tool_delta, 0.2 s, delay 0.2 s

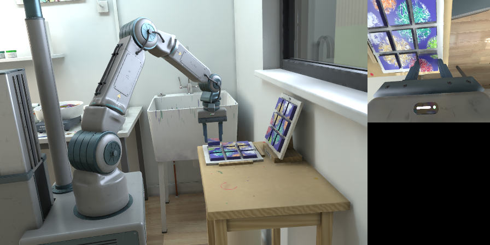R 89 386 1220, 0 100 0, -100 0 -2, 47. Camera 434, -2 25 97, 100 8 0

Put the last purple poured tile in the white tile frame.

R500501519500500501495
